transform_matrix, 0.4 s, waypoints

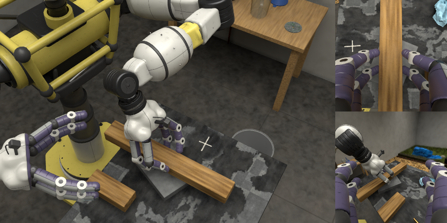R 579 -310 310, 52 83 -19, 84 -54 -9, 202, tips 29 -117 235, 29 116 235, -29 116 235, -29 -116 235. L 661 -64 90, 45 9 -89, 18 -98 -1, 63, tips 29 43 234, 29 -46 235, -29 -46 234, -29 43 234. Camera 1154 -583 1250, -42 46 -78, 74 67 -1
right matrix: 0.178 0.835 0.520 0.579 0.107 -0.542 0.834 -0.310 0.978 -0.092 -0.186 0.310; gripper: 0.202; thumb: 0.029 -0.117 0.235; index: 0.029 0.116 0.235; middle: -0.029 0.116 0.235; ring: -0.029 -0.116 0.235
left matrix: 0.877 0.179 0.446 0.661 0.155 -0.984 0.091 -0.064 0.455 -0.011 -0.890 0.090; gripper: 0.063; thumb: 0.029 0.043 0.234; index: 0.029 -0.046 0.235; middle: -0.029 -0.046 0.234; ring: -0.029 0.043 0.234

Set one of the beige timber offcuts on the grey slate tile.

right matrix: 0.176 0.835 0.521 0.579 0.106 -0.542 0.834 -0.309 0.979 -0.092 -0.184 0.310
left matrix: 0.877 0.170 0.449 0.658 0.152 -0.985 0.076 -0.069 0.456 0.002 -0.890 0.071; gripper: 0.049; thumb: 0.029 0.022 0.228; index: 0.029 -0.013 0.225; middle: -0.029 -0.012 0.224; ring: -0.029 0.013 0.225
